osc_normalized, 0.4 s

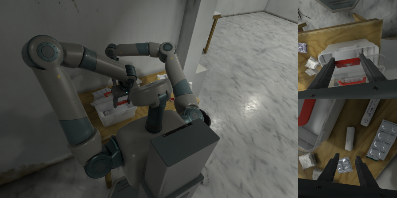R 619 -82 94, -14 -7 -99, 92 35 -16, 47. L 361 3 185, 30 -1 -95, 2 100 0, 70. Base. Camera -324 303 903, 61 -43 -67, -51 -86 9

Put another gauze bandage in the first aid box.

[-0.049, 0.194, 0.003, -0.003, 0.018, 0.041, 0.27, -0.001, 0.002, -0.002, -0.001, 0.001, 0.006, -0.08, 0.000, 0.000, 0.000]
